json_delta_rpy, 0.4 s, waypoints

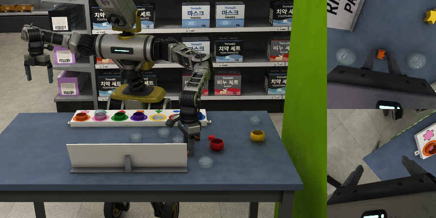R 331 -329 173, 0 0 -100, 4 100 0, 110. L 546 450 21, 0 0 -100, -79 -61 0, 35. Base. Camera 1926 822 779, -88 -30 -38, -31 95 -2

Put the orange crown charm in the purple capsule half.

{"right": {"position": {"x": -0.1, "y": 0.0, "z": 0.0}, "rotation": {"roll": 0.0, "pitch": 0.0, "yaw": 0.1}}, "left": {"position": {"x": -0.1, "y": 0.1, "z": -1.5}, "rotation": {"roll": 0.0, "pitch": 0.0, "yaw": 0.3}, "grip": 0.15}}
